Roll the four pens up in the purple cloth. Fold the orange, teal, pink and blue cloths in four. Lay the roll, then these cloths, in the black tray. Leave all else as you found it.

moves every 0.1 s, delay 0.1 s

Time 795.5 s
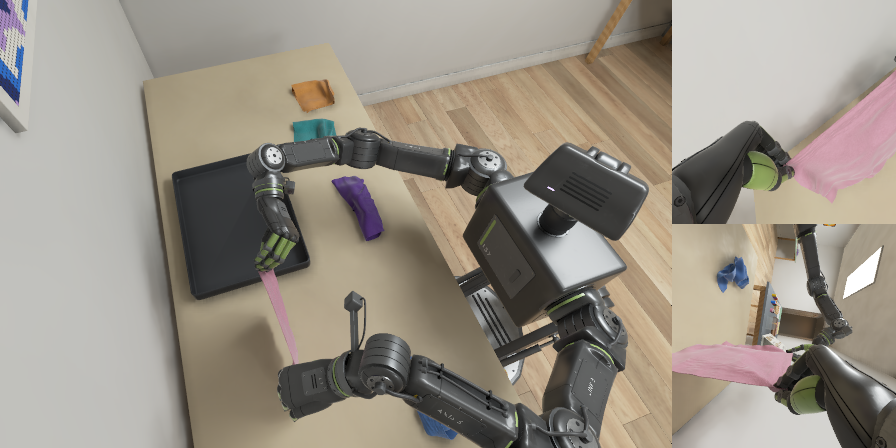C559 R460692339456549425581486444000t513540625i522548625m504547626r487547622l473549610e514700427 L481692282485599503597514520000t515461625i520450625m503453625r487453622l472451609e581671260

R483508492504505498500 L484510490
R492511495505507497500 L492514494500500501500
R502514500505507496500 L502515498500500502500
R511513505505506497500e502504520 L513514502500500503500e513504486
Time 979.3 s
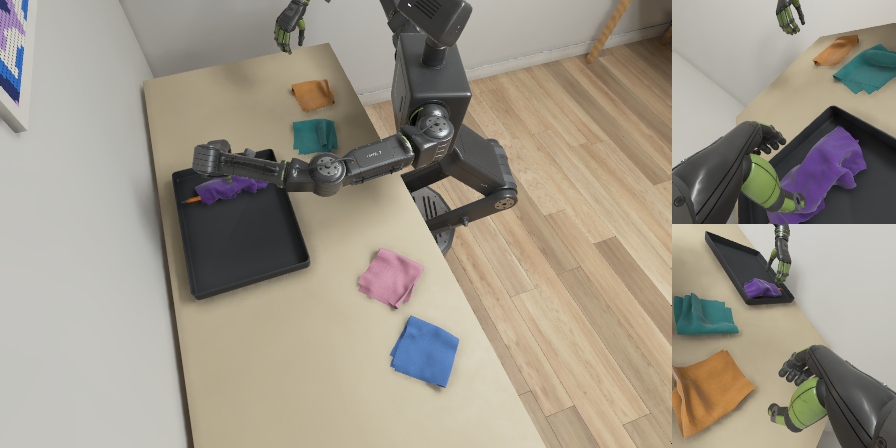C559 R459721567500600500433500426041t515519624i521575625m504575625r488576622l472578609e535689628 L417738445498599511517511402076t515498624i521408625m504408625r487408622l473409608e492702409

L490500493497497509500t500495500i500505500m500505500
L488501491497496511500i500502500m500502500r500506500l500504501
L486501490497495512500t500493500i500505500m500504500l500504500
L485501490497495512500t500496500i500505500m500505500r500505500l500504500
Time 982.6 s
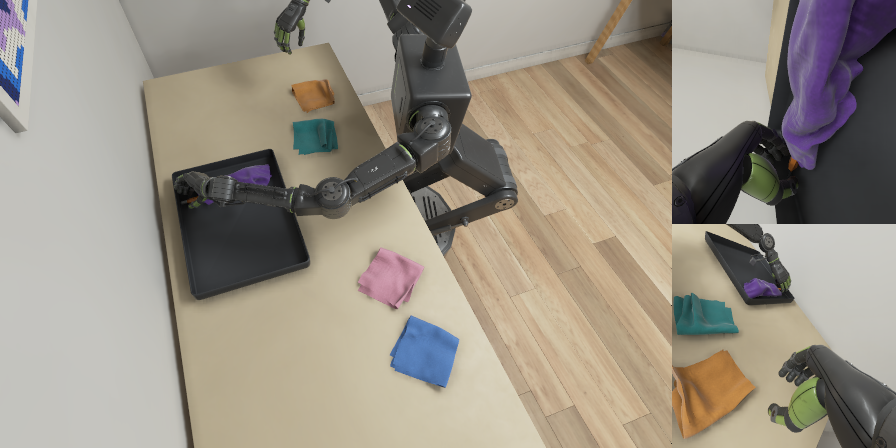C559 R459721567500600500433500426041t515519624i521575625m504575625r488576622l472578609e535690628 L386758430435574484534509406033t515477625i521429625m504429625r487429622l472427609e497718402

L501500500t500500499
Lt500502500
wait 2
Lt500498500i500501500r500503500l500503500
Lt500493499i500504500m500502500
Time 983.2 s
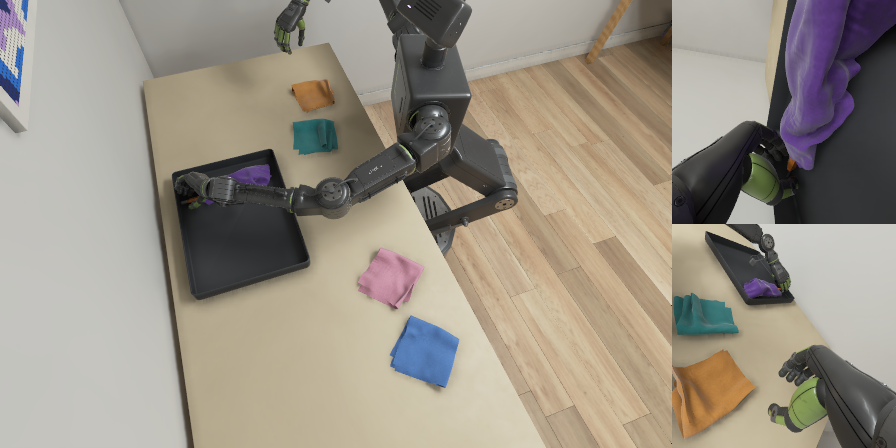C559 R459721567500600500433500426041t515519624i521575625m504575625r488576622l472578609e535690628 L386759430435574484534509406032t515477624i521430625m504430625r487429622l472427609e497718403

Lt500498500i500501500m500501500
Lt500495499i500503499m500502500
Lt500501500i500501500m500501500r500503500l500503500
Lt500496500i500503500
Lt500501500i500499500
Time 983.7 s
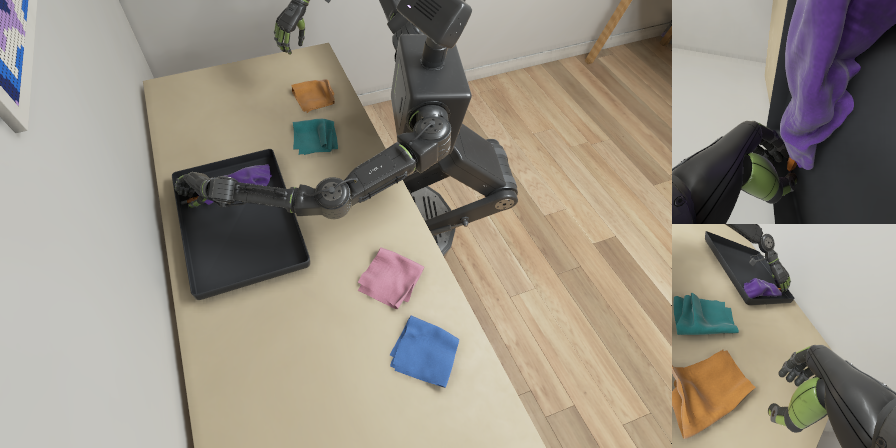C559 R459721567500600500433500426041t515519624i521575625m504575625r488576622l472578609e535690628 L386759430435574484534509406025t515472624i521433625m504432625r487433622l472431609e497718403

Lt500496500i500501500m500502500
Lt500501500m500501500
Lt500496500i500504500m500501500
Lt500502500i500499500
Lt500497500i500501500m500501500
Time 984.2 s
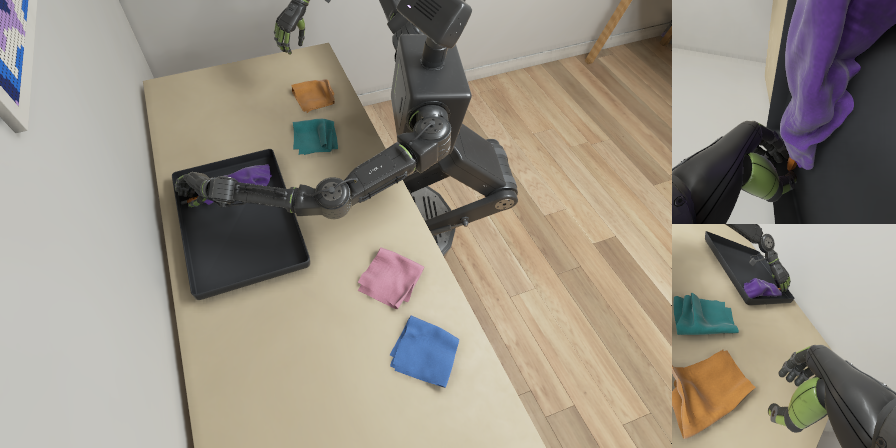C559 R459721567500600500433500426041t515519624i521575625m504575625r488576622l472578609e535690628 L386759430435574484534509406020t515470624i521436625m504433625r487434622l472432609e497718403

Lt500500501i500502500m500504500r500502500l500503500
Lt500498500i500502500m500501500
Lt500494498i500504499m500502499l500502500
Lt500498500i500501500m500501500
Lt500496499i500502500r500503500l500502500
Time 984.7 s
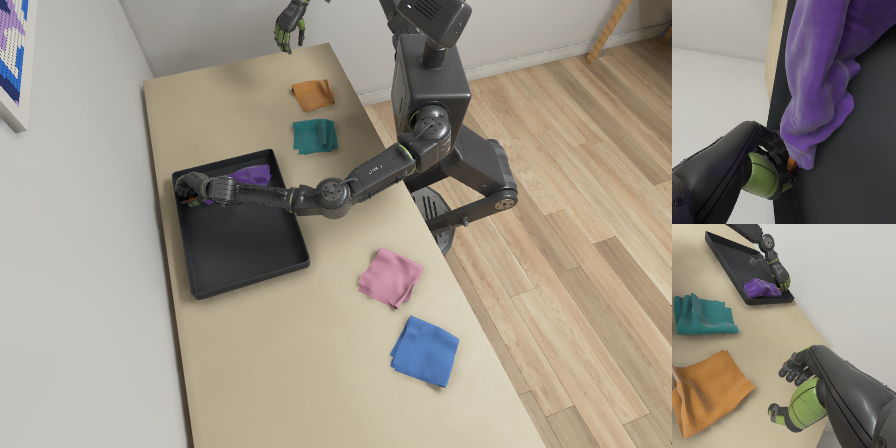C559 R459721567500600500433500426041t515519624i521575625m504575625r488576622l472578609e535690628 L386759430435574484534509406014t515466623i521438625m504436625r487436622l472435609e497718403

Lt500501501m500504501
Lt500499500m500501500
Lt500496499i500503499m500501499r500504500l500504500
Lt500494498i500503499m500501499r500502500l500503500
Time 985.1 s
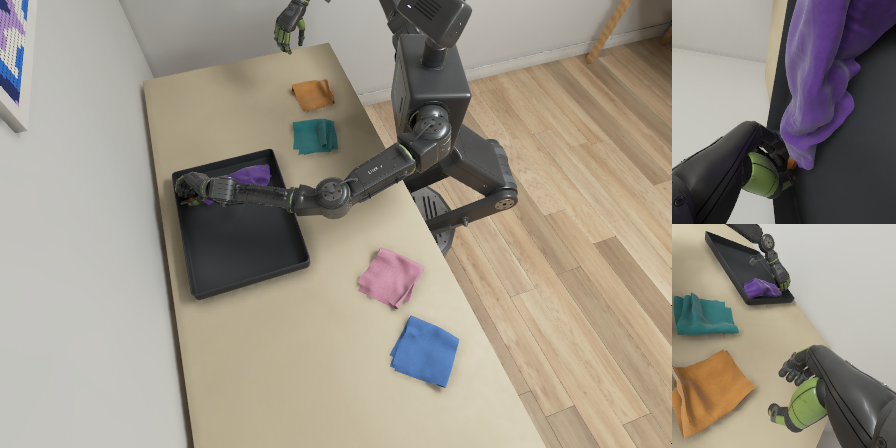C559 R459721567500600500433500426041t515519624i521575625m504575625r488576622l472578609e535690628 L386759430435574484534509406012t515466624i521439625m504438625r487439622l472437609e497718403

Lt500497499r500503500l500504500
Lt500499500i500502500m500500501r500502500
Lm500499500
Lt501499500
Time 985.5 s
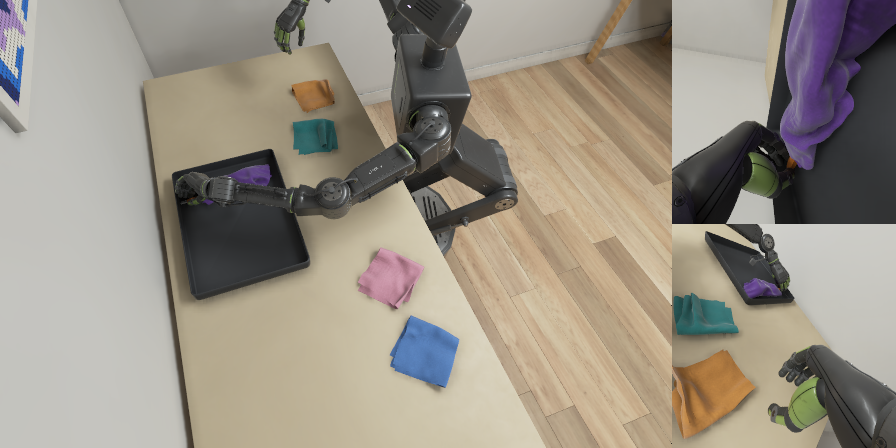C559 R459721567500600500433500426041t515519624i521575625m504575625r488576622l472578609e535690628 L386759430435574484534509406011t515464623i521439625m504438625r487442622l472441609e497718403

Lt501497500m500501500r500501500
Li500503499m500501500
Lt501497499
Lt501496499i499504499m500501500r500501500l500501500
hold
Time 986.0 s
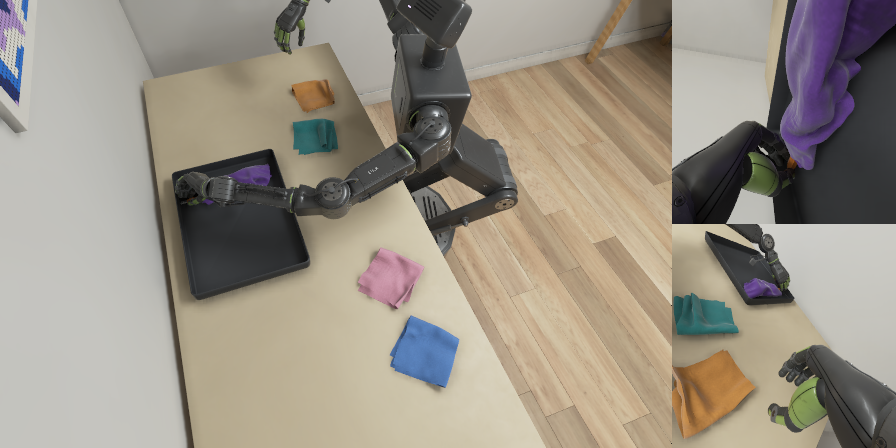C559 R459721567500600500433500426041t515519624i521575625m504575625r488576622l472578609e535690628 L386759430435574484534509406010t515464624i521439625m504439625r487444622l472441609e497718403

hold
L503499500t501496499i500504499
L504499501m500501500
L506499502t501495499i500505499l500501500
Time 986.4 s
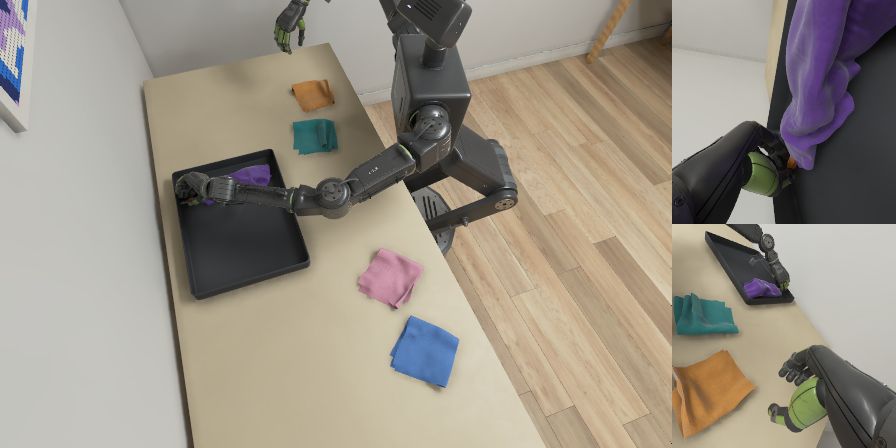C559 R459721567500600500433500426041t515519624i521575625m504575625r488576622l472578609e535690628 L386759430435574484534509406009t515464624i521439625m504440625r487444622l472442609e497718402

L507499502
L507499502t501494499r500501500
L507499502m500501500l500501500
L508499502
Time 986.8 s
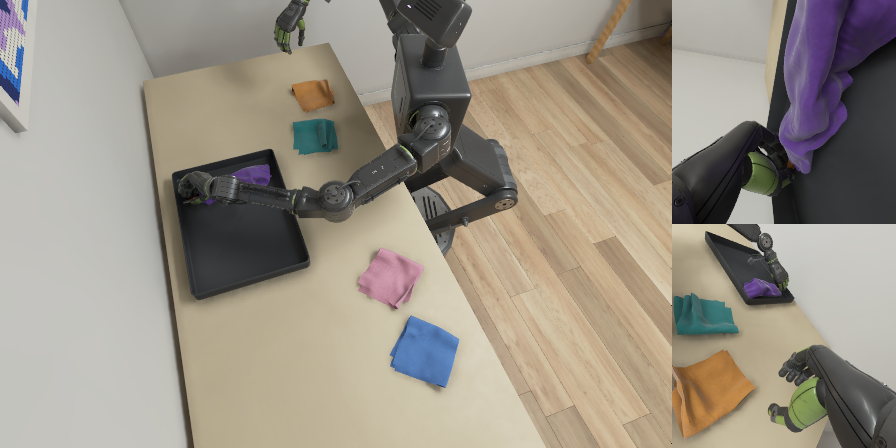C559 R459721567500600500433500426041t515519624i521575625m504575625r488576622l472578609e535690628 L388759431435574484534509406008t514463624i521440626m504441625r487444622l472443609e499718399

L507499502t501495499r500501500l500501500e504495494
L506499502t501497499r500501500
L505499501l500501500
Li500504499r500501500
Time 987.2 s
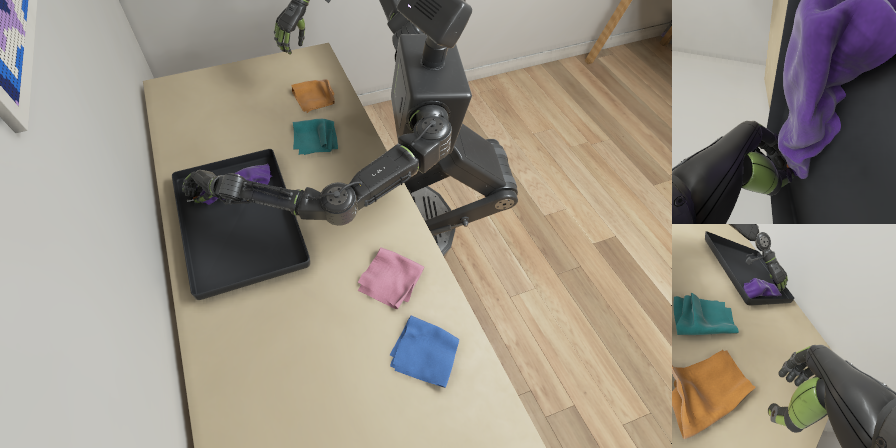C559 R459721567500600500433500426041t515519624i521575625m504575625r488576622l472578609e535690628 L391759432435574484534509406008t514463624i521439626m504441625r487446622l472444609e501716396

Lt502498499
Lt502498500
Lt501499500
Lt501498500
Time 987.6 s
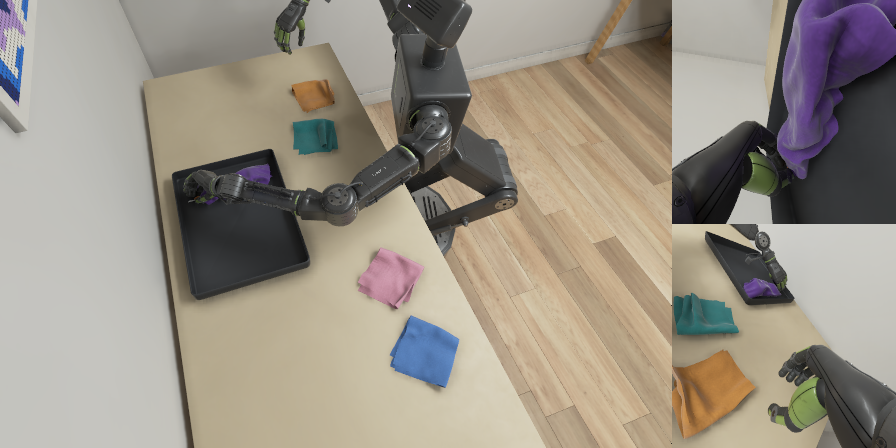C559 R459721567500600500433500426041t515519624i521575625m504575625r488576622l472578609e535690628 L392759432435574484534509406008t514464624i521440626m504441625r487447622l472445609e501716396

L501499500t501499499i500502499m500499500r500498500l500498500
Lt501501500i500500499m500498501r500495500l500494500
Lt501503500i500499500r500492500l500494500
Lt501505500i500496500m500496500r500491500l500493500
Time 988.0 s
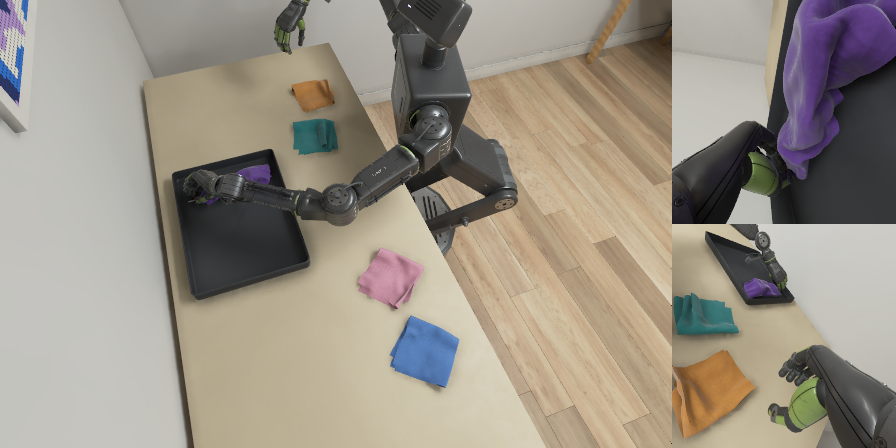C559 R459721567500600500433500426041t515519624i521575625m504575625r488576622l472578609e535690628 L392759432435574484534509406010t514465624i521440625m504441625r487445622l472443609e501716396

Lt501505500l500494500
hold
Lt500501500
Lt500503500i500498500m500497500r500497500l500496500
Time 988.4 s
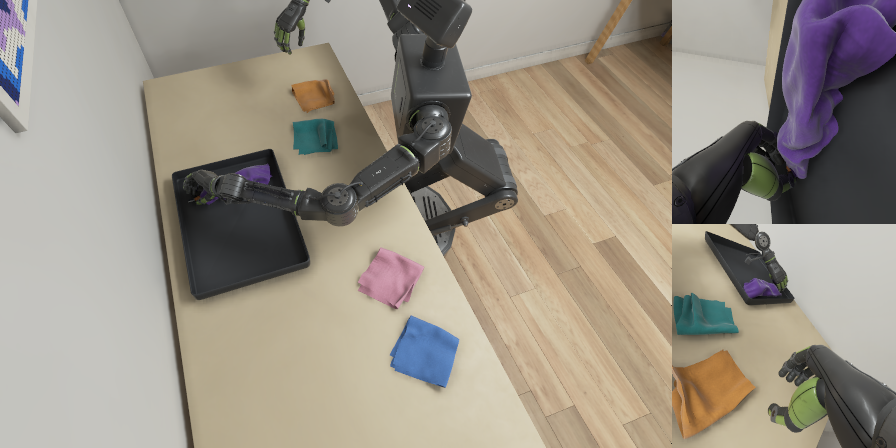C559 R459721567500600500433500426041t515519624i521575625m504575625r488576622l472578609e535690628 L392759432435574484534509406018t515470624i521436625m504437625r487436622l473435609e501716396

Li500498500l500497500
Lt500502500
hold
L500499499
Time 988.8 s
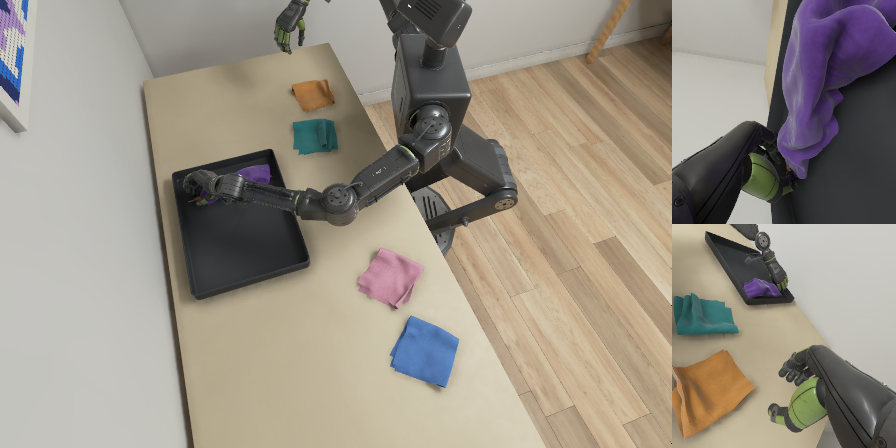C559 R459721567500600500433500426041t515519624i521575625m504575625r488576622l472578609e535690628 L392759432435574484534509406023t515473624i521434625m504434625r487433622l473431609e501716396

L496499498
L493499497
L491499496
L491499496
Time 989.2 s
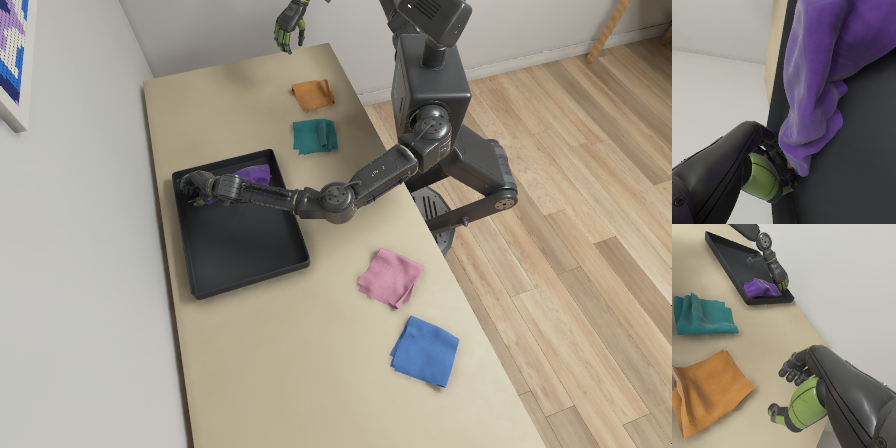C559 R459721567500600500433500426041t515519624i521575625m504575625r488576622l472578609e535690628 L389759431435574484534509406023t515473624i521434625m504434625r487433622l473431609e499717399

L491499495
L492499496
hold
L500499499
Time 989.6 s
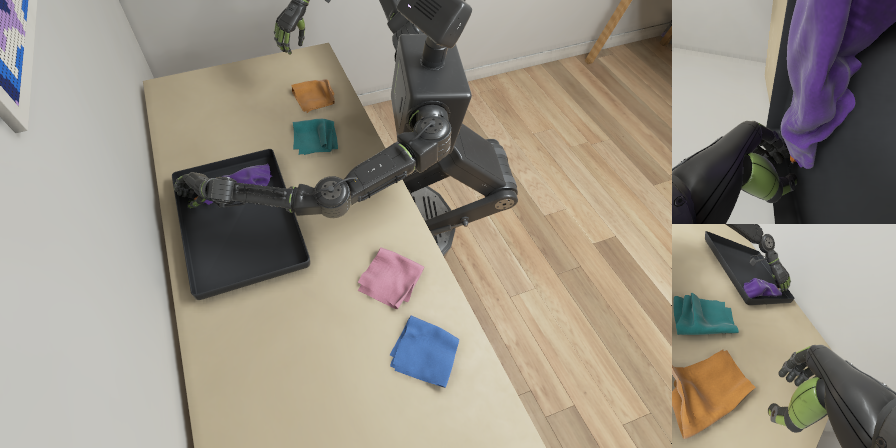C559 R459721567500600500433500426041t515519624i521575625m504575625r488576622l472578609e535690628 L385759430435574484533509406023t515473624i521434625m504434625r487433622l473431609e496718404

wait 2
Lt500499500r500503500l500503500
L500499500t500495499i500503499m500501500
Lt500497500i500503500m500503500
Lt500496500i500502500m500501500
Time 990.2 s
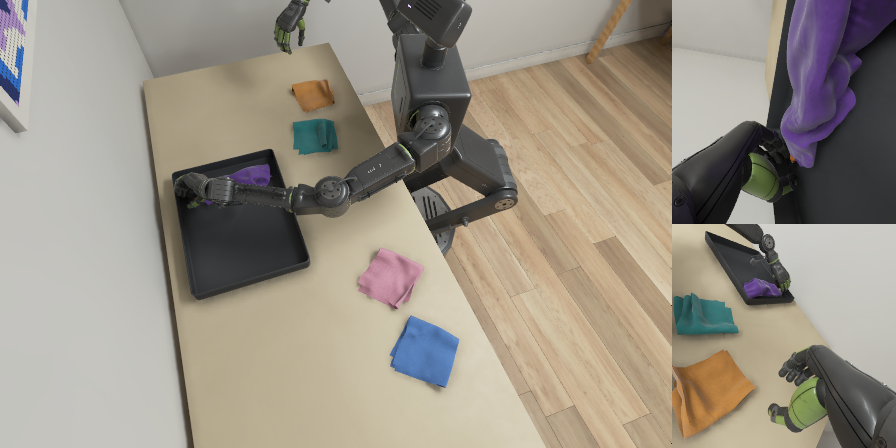C559 R459721567500600500433500426041t515519624i521575625m504575625r488576622l472578609e535690628 L385759430435574484534509406020t515470624i521435625m504434625r487436622l473434609e496718404

Lt501494498i500503499m500501499
Lt500499500i500501500m500501500
L501499500t500499500i500503500m500504500r500503500l500503500
Li500500501m500500501
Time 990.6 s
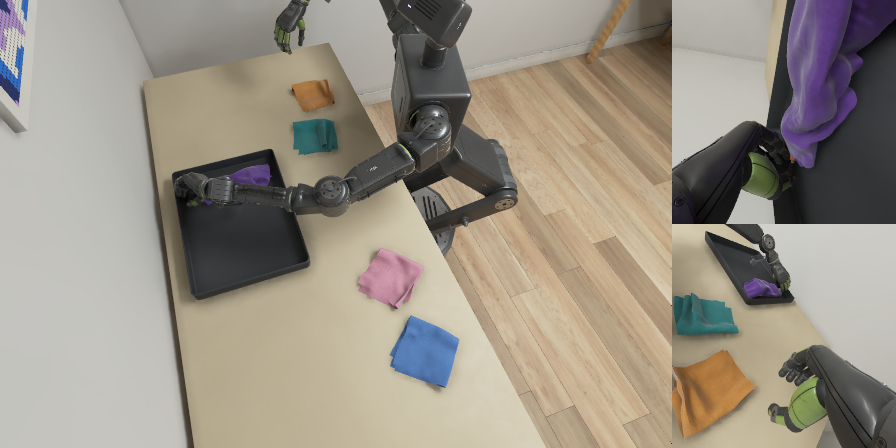C559 R459721567500600500433500426041t515519624i521575625m504575625r488576622l472578609e535690628 L385759430435574484534509406013t516465623i521438625m504436624r487436622l473434609e496718404

Lt500500501i500502501m500503501
Lt500498500i500501500m500501500
Li500504500m500505500r500503500l500503500
Lt500497499i500503499m500501499
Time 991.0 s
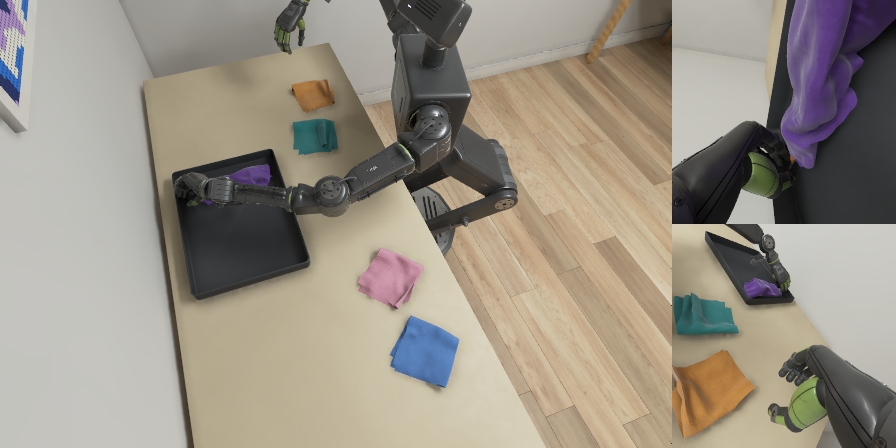C559 R459721567500600500433500426041t515519624i521575625m504575625r488576622l472578609e535690628 L385759430435574484534509406012t515466624i521439626m504439626r487439622l473437609e496718404

Lt500494498i500505498m500502499
Lr500505500l500505500
Lt500498500i500502500
hold
